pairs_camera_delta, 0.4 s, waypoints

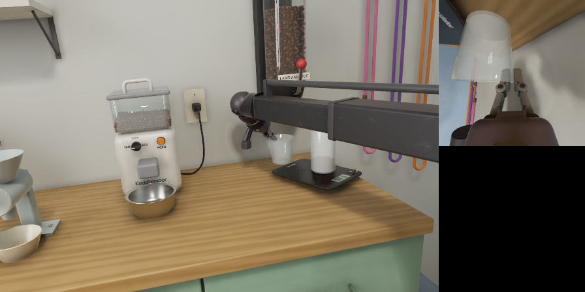R 182 -26 1109, 57 53 62, -71 -5 70, 4. Camera 378, -8 -96 -27

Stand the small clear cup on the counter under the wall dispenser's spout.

position x=+1 y=+13 z=+3 rotation rx=+0.1 ry=+0.4 rz=+0.1 grip=-4
